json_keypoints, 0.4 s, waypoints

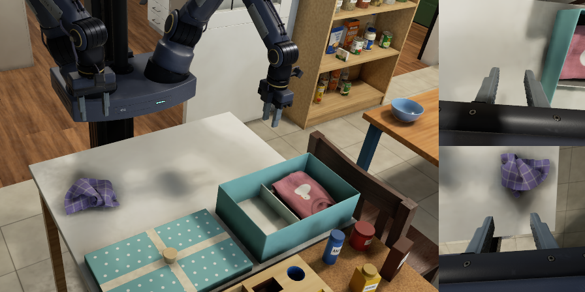R 380 -240 273, 0 0 -100, -1 -100 0, 50. L 507 278 195, 0 0 -100, 100 3 0, 35. Base. Camera 1402 -562 945, -66 48 -58, 53 84 10
{"right": {"points": [379.7, -240.3, 392.8, 380.6, -205.1, 272.9, 380.0, -274.9, 272.7]}, "left": {"points": [507.2, 277.3, 315.5, 534.8, 278.5, 195.5, 480.2, 276.7, 195.4]}, "base": [0.0, 0.0, 0.000]}

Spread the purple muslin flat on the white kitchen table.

{"right": {"points": [380.1, -240.3, 392.7, 380.7, -205.1, 272.8, 380.1, -274.9, 272.6]}, "left": {"points": [507.2, 277.2, 315.2, 534.8, 278.5, 195.3, 480.2, 276.6, 195.2]}, "base": [-62.5, 0.0, 0.000]}
